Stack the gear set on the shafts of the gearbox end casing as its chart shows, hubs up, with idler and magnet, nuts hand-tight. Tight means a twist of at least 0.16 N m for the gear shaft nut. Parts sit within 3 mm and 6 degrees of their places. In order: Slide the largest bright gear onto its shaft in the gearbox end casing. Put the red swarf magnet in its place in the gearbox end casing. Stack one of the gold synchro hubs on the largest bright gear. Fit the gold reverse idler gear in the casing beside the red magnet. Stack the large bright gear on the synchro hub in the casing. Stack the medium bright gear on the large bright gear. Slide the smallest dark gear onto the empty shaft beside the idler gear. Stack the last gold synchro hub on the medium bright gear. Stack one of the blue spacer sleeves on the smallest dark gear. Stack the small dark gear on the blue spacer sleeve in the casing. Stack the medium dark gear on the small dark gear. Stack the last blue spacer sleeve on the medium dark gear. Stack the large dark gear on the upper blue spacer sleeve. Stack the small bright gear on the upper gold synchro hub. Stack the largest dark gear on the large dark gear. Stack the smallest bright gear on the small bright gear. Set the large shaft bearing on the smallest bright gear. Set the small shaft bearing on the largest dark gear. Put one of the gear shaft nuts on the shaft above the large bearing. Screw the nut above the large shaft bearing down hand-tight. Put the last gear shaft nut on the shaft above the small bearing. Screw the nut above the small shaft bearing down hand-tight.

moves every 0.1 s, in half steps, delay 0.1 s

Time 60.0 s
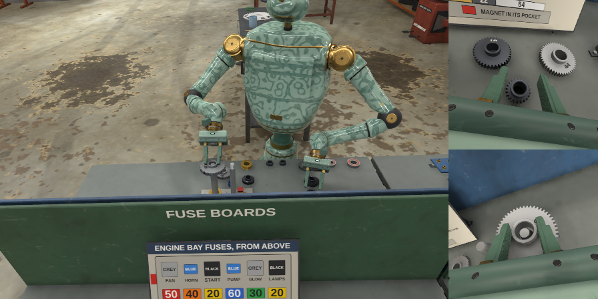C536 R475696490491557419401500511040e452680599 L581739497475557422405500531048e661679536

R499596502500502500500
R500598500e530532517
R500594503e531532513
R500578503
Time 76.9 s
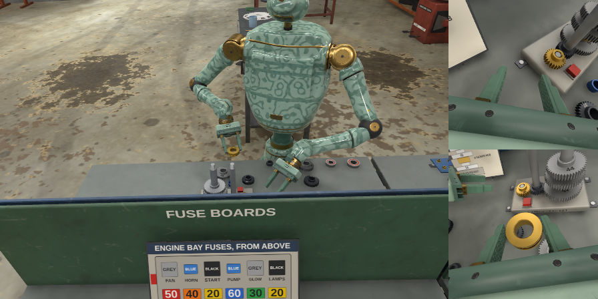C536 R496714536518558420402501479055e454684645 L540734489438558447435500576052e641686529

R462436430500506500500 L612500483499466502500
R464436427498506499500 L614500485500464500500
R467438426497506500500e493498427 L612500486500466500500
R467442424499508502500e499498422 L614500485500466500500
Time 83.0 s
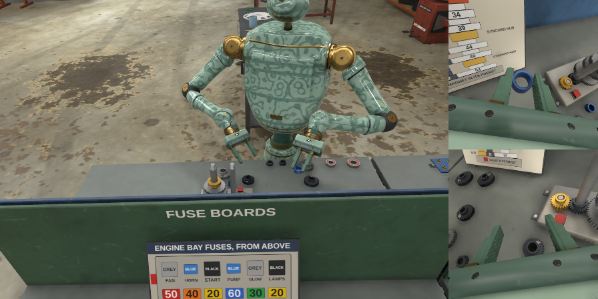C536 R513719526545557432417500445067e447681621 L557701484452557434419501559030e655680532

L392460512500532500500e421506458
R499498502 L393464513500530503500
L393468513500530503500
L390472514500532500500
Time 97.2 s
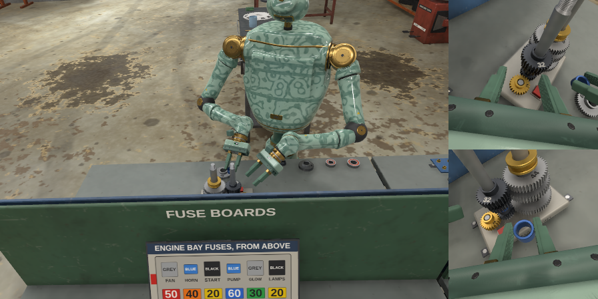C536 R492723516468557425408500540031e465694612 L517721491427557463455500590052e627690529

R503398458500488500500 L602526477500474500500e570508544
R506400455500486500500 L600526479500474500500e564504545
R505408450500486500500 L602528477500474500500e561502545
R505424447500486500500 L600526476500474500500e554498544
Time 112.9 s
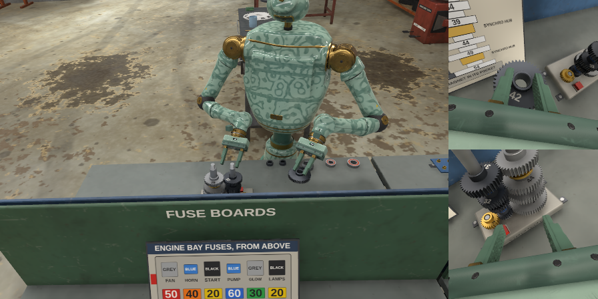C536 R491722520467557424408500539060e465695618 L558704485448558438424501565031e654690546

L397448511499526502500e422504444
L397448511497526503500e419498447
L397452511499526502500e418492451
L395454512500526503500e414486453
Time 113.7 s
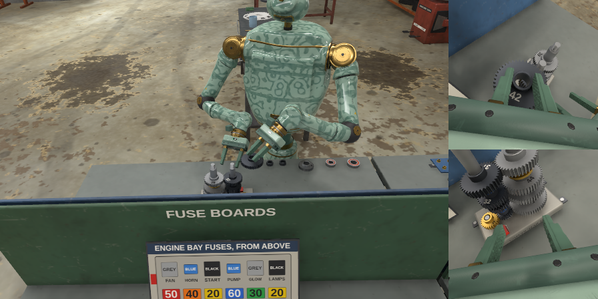C536 R491722520467557424408500539060e465695618 L509688488427558464456501590031e613686523

L430492510500516503500
L454496506499510502500
L476496504499506502500
hold
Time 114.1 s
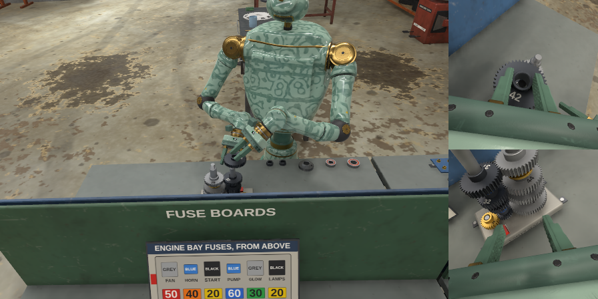C536 R491722520468557424408500539060e465695618 L497688489424558471465501594031e605682521

hold
hold
L500496503
hold
L496504502
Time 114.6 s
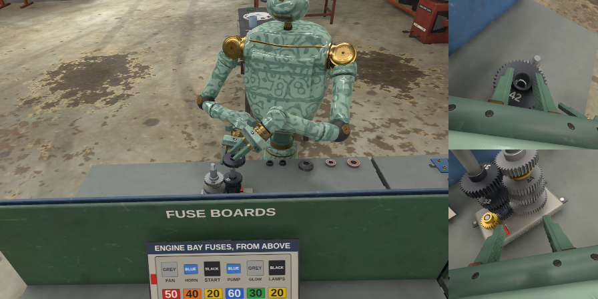C536 R491722520468557424408500539060e465695618 L497688490424558471465500594031e605682521

L490518502500500503500
L489530504e494516516
L496536502e499518517
L502540501
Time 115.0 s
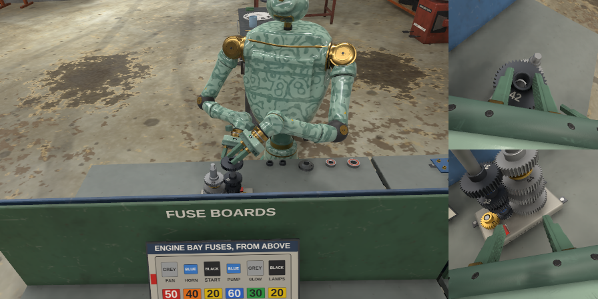C536 R491723520468557424408500539060e465695618 L495693490423557471465500594031e604684523

L502546501
L502548501
L502538501
L502526501
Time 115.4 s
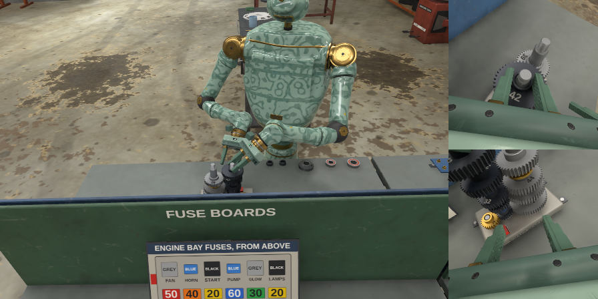C536 R491722520468557424408500539060e465695618 L495704490423557472465500594031e605687525

L502510501
hold
hold
L500502500501500498514
hold
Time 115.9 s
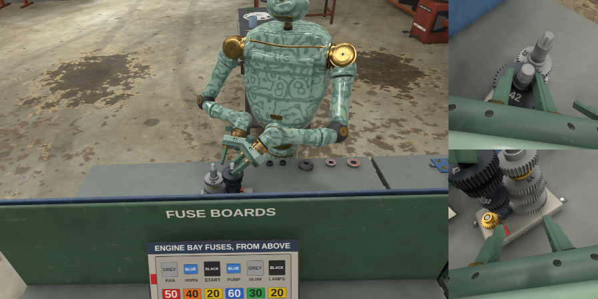C536 R491722520468557424408500539060e465695618 L495706490423557471465500594031e606688526

hold
hold
R510508503 L512492505
R531524510500498500500 L533482514
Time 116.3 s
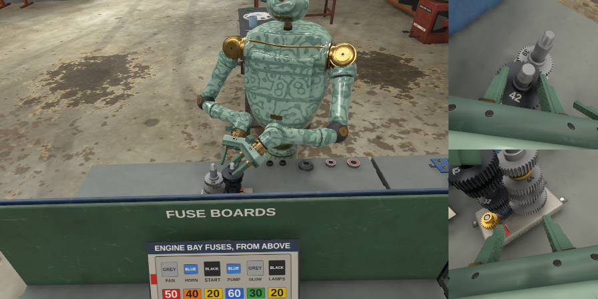C536 R491722520468557424408500539060e465695618 L495706490423557471465500594045e605688526

R549536517500496500500 L560478515500494500500e550514512
R559544520500494500500 L580484509500486500500e562522522
R557544519 L593498497500476500500e567524532
R543534514500496500500 L602516483500466500500e567528545
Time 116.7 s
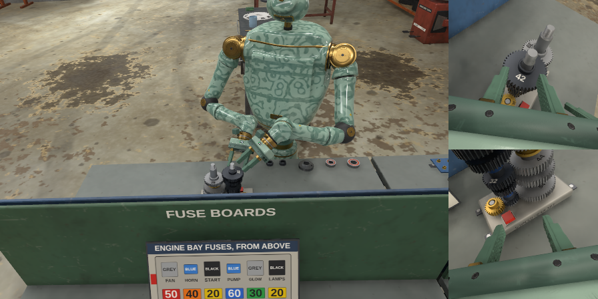C536 R500730523470557424407500537060e470698619 L507702492425557467460500592045e615691529

R526520509 L606524475500458500500e564528555
R510508503 L607528474501456498500e557524557
L607528474501456498500e553520559
L608528475500456500500e550516559
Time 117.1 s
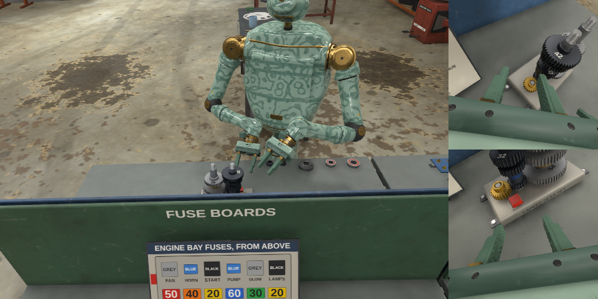C536 R506735525471557423406500535060e474700620 L530706488437557448436500577045e630696539

L608528475498456499500e544514560
L608526475498456499500e538510557
L613528476501456498500e534508556
L612528478501456498500e528506554
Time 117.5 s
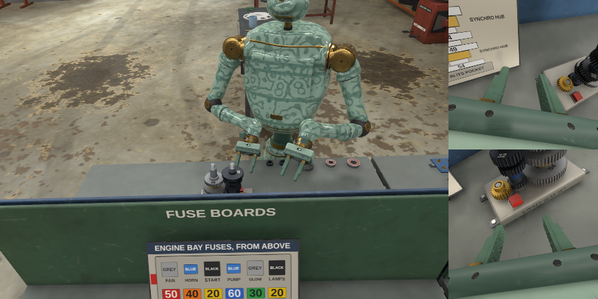C536 R506735525471557423406500535060e474700620 L554712483457557430415500552045e640699552

L612528478500456500500e522504552
L614528477498454499500
L609526481500456497500
L601524484501460498500
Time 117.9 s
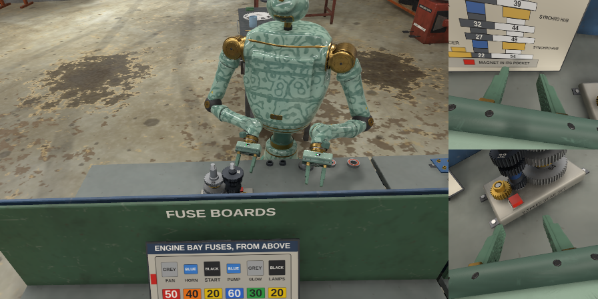C536 R506735525471557423406500535060e474700620 L579718478481557420402499522045e646700563

L584520486500466500500
L563516490498474499500
L541510495500484497500
hold
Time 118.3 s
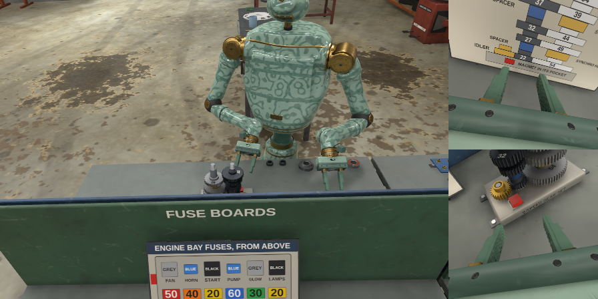C536 R506735525471557423406500535060e474700620 L597722475502557418400500498045e648700569

L503500500500498500500
L500500500
hold
B499500502
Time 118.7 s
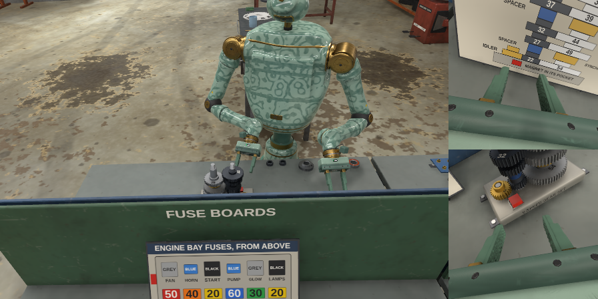C536 R506735525471557423406500535060e474700620 L599722474504557418400500495045e648700569

B497500510
B493500521
B489500532
B485499542
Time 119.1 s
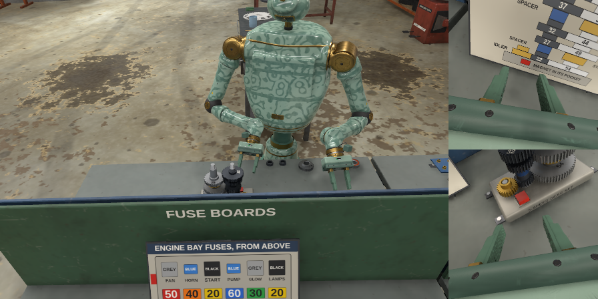C536 R511735524475557422405500531060e474700618 L606723478508557418400500490045e650700573

B482499552
B479499560
B477499565
B476498571
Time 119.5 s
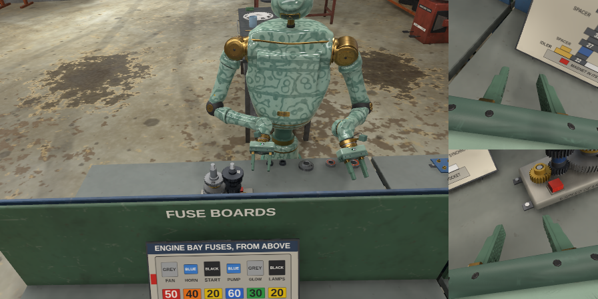C536 R528735525488557419401500515060e476700611 L630723495522557421404500474045e657700594

B475498575
B474498577
B473498578
B474498575
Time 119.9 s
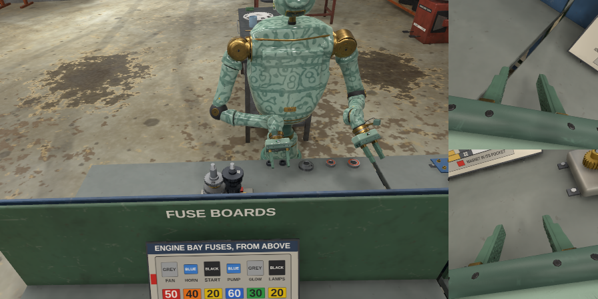C536 R552735530507557418400500491060e481700602 L658723524539557428412500452045e661700626

B475498572
B477499567
B479499561
B482499552
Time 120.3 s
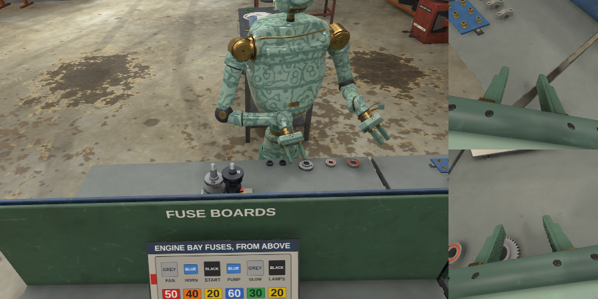C536 R573735539525557422405500470060e488700594 L677722556554557438425500434045e658700658

B485500543
B488500533
R500500500 B492500522
B496500512
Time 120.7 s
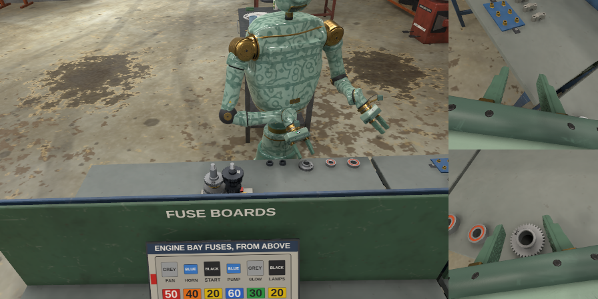C536 R583735547534557425409500459060e493700591 L685722576561557445433500426045e653700677

hold
hold
hold
hold
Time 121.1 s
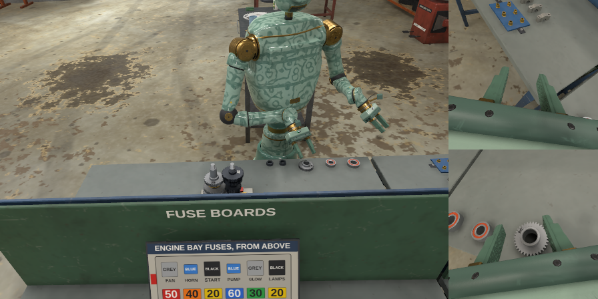C536 R584735547535557426409500457060e494700590 L685723578562557446434500425045e651700680

R500504500
R498524493500498500500
R498546490
R498550493500498500500
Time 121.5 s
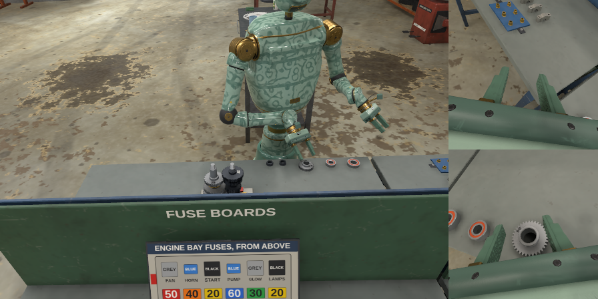C536 R584739546535557426410500457060e494700590 L685722578562557446434500425045e651700679

R498542499
R499524502
R499508502
hold
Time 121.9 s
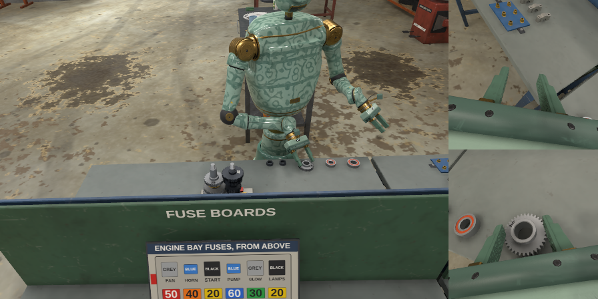C536 R583747546536557426410500456060e494700589 L685722578562557446434500425045e651700679

hold
R500500500500500500460
R500500500500500500460
R500498500500500500460
R500498500500500500490
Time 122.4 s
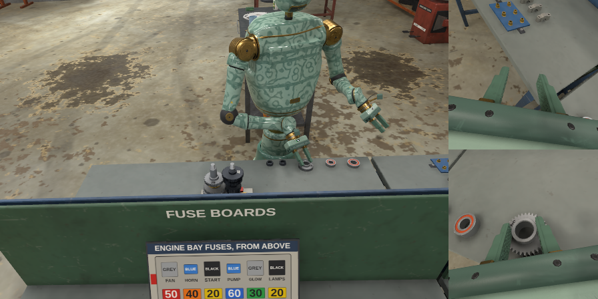C536 R583747546536557426410500456039e494700589 L685723578562557446434500425045e651700679

R500484500500500500490
R500458500500500500490
R489434494500504500500
R469420485500508500500
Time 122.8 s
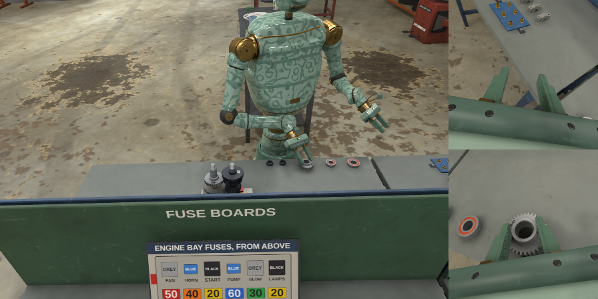C536 R583743546536558426410500456039e494700589 L685723578562557446434500425045e651700679

R446420471498514499500
R426434460498522499500
R416446454497526500500
R413450452497526500500
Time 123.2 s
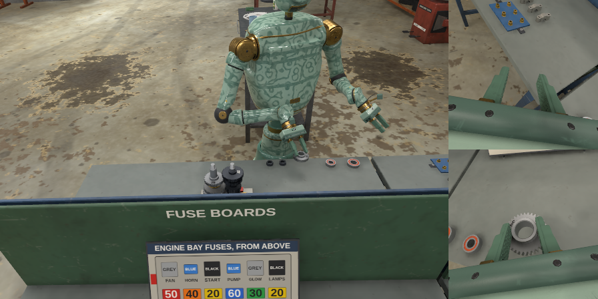C536 R570725539526558423405500468039e484697590 L685722578562557446434500425045e651700679

R410450452500526500500
R409448453500528500500
R410450455499528502500e464478496
R410450455499526502500e465476492
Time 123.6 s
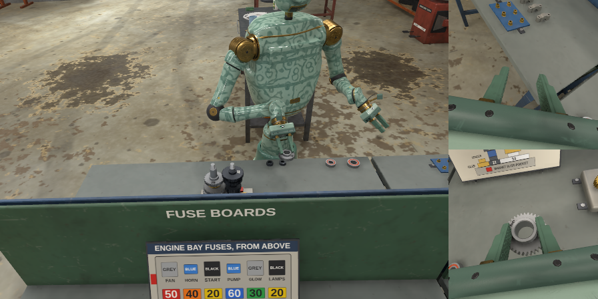C536 R554716530513558420401501484039e477694590 L685722578562557446434500425045e651700679

R410448455497526500500
R410448455497528500500
R409448453500528500500
R410450455500526500500
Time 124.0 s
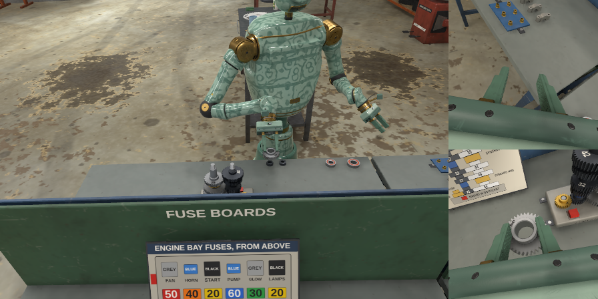C536 R534705521497557418400500504039e470688589 L685722578562557446434500425045e651700679

R412448456499526502500
R411448458499528502500
R406450457499528502500
R409456456499526502500
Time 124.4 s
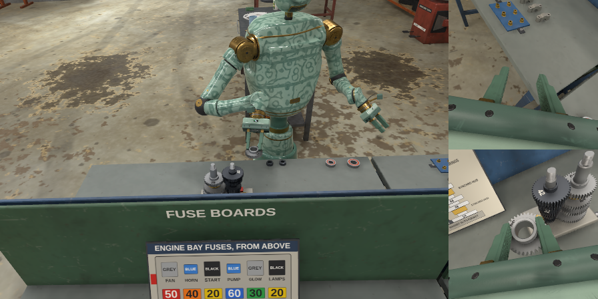C536 R515694511481558421403500523039e465683587 L685722578562557446434500425045e651700679

R408460455499526502500
R405466455498528499500
R406474457500526500500
R414484460499524502500
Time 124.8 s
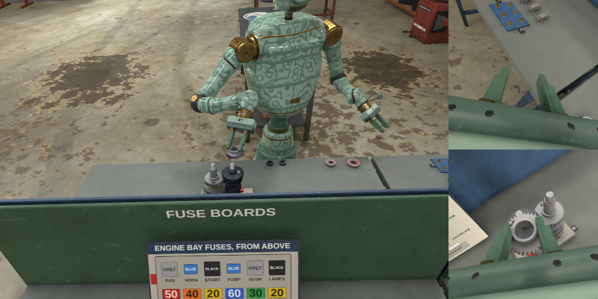C536 R495686501466558426409500542039e460678584 L685722578562557446434500425045e651700679

R429490467499520502500
R448498478499514502500
R469498487499510502500
R487498497
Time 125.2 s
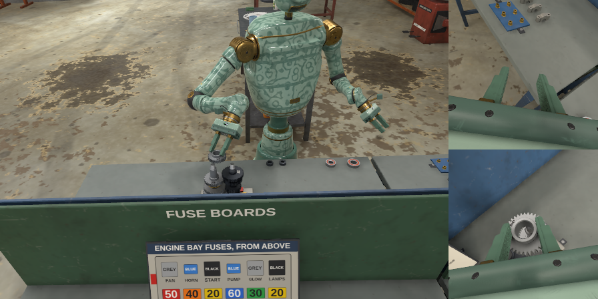C536 R479684493455558432416500555039e458674583 L685722578562557446434500425045e651700679

hold
hold
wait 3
R503498500
hold
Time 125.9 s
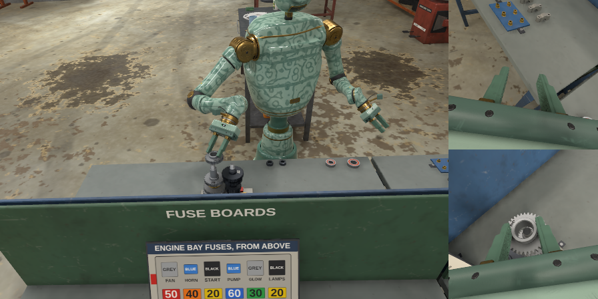C536 R477684493454557432417500556039e458674582 L685722578562557446434500425045e651700679

hold
hold
R495510493
R489522485
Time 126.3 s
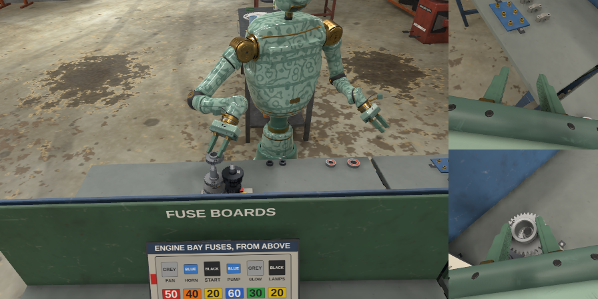C536 R477684492454557432417500556039e458674582 L685722578562557446434500425045e651700679

R490530487
R492532494
R496534499
R499536502
